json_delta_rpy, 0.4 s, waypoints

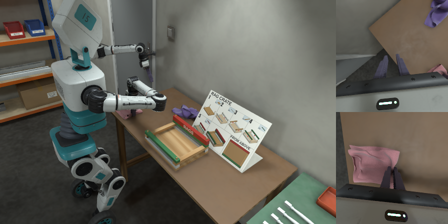R 359 -5 17, 0 9 -100, 2 -100 -9, 10. L 623 172 139, 27 -15 -95, -49 -87 0, 30. Base. Camera -269 -1211 941, 51 66 -56, 81 -59 4

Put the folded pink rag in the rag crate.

{"right": {"position": {"x": -0.8, "y": 2.2, "z": -1.8}, "grip": 0.03}, "left": {"position": {"x": 0.2, "y": 0.2, "z": -0.2}}, "base": {"forward": 0.1, "left": 0.0, "turn_left": 0.0}}
